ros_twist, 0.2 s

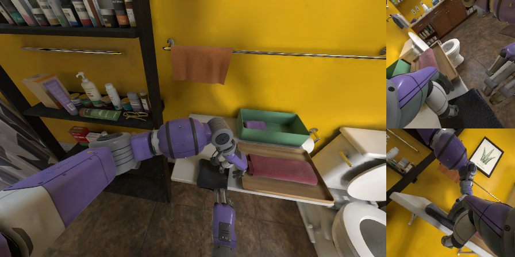R 333 -49 18, 72 1 -70, 70 0 72, 44, tips 15 17 124, 23 76 125, 6 76 125, -10 40 66. L 437 -89 45, 0 17 -99, 0 99 17, 36, tips 15 -21 124, 23 -73 126, 6 -73 125, -10 -40 66. Base. Head 9 45. Camera 174 13 534, 70 11 -70, 16 -99 0

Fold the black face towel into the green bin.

right_twist: {linear: {x: 0.000, y: 0.000, z: 0.000}, angular: {x: 0.00, y: 0.00, z: 0.00}}
right_gripper: {position: 0.044}
right_thumb: {thumb_x: 0.000, thumb_y: 0.000, thumb_z: 0.000}
right_index: {index_x: 0.000, index_y: 0.000, index_z: 0.000}
right_middle: {middle_x: 0.000, middle_y: 0.000, middle_z: 0.000}
right_ring: {ring_x: 0.000, ring_y: 0.000, ring_z: 0.000}
left_twist: {linear: {x: 0.008, y: 0.012, z: 0.072}, angular: {x: -0.04, y: -0.03, z: 0.07}}
left_gripper: {position: 0.036}
left_thumb: {thumb_x: 0.000, thumb_y: 0.000, thumb_z: 0.000}
left_index: {index_x: 0.000, index_y: 0.000, index_z: 0.000}
left_middle: {middle_x: 0.000, middle_y: 0.000, middle_z: 0.000}
left_ring: {ring_x: 0.000, ring_y: 0.000, ring_z: 0.000}
cmd_vel: {linear: {x: 0.000, y: 0.000}, angular: {z: 0.00}}
head: {pan: 0.00, tilt: 0.00}
